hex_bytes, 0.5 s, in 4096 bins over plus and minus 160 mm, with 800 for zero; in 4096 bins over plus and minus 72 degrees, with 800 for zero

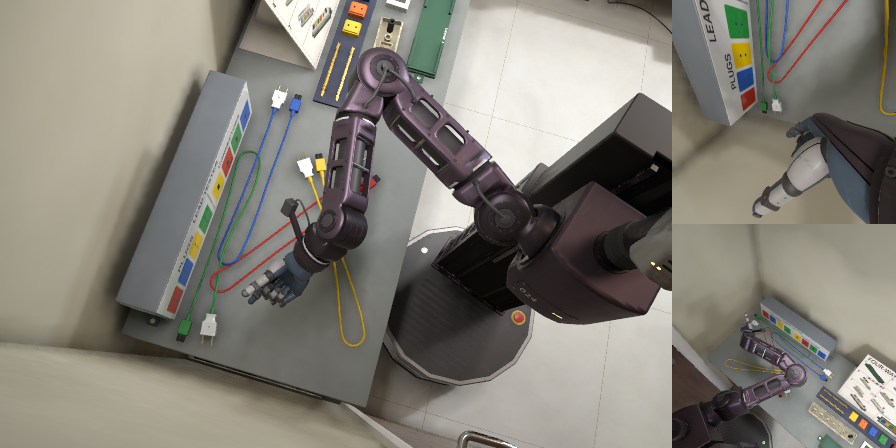R -87 875 120, -79 0 -61, 0 100 0, 60, tips 13 -10 103, 13 88 104, 5 36 64, -9 33 58, -18 33 52. Base. Camera 1915, 6 96 27, 100 -6 0

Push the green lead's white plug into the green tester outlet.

89B8F788D7E46C065AB2B80594B8108006B7810800800800800800800800800800800800800
